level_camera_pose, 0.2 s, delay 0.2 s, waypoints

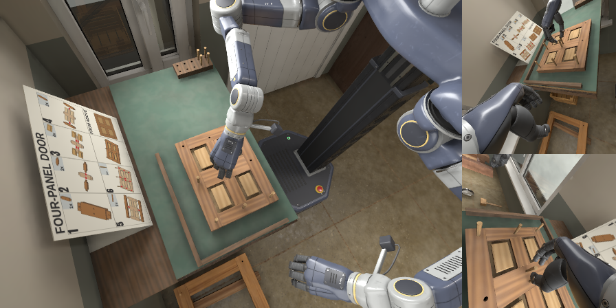R 52 724 261, 0 100 -1, -39 -1 -92, 21, tips 15 29 124, 24 65 125, 6 65 125, -10 40 66, -21 39 59. L 257 682 -23, 0 100 0, 94 0 -34, 45, tips 14 -17 125, 21 -78 126, 4 -77 126, -13 -78 122, -28 -80 109. Base. Camera 825, 7 92 39, 100 -8 0
R513681315500600499461499408021t500500500i500500500m500500500r500500500l500500500 L564671244500600500594500466045t500500500i500500500m500500500r500500500l500500500 B500500500

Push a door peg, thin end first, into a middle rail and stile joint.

R510673330500600500461500408021t500500501l501500499 L564671244499600500594500467045r500499500 B501500500
